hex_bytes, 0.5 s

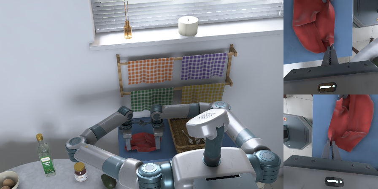R 31 1341 1335, 0 100 0, -10 0 100, 8. L -143 1341 1332, 0 100 0, 10 0 -99, 2. Base. Camera 1364, -3 58 81, 100 5 0

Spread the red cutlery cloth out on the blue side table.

7A987457D7AE8047FEF317E87CD57C8557FA80EFFF800800800
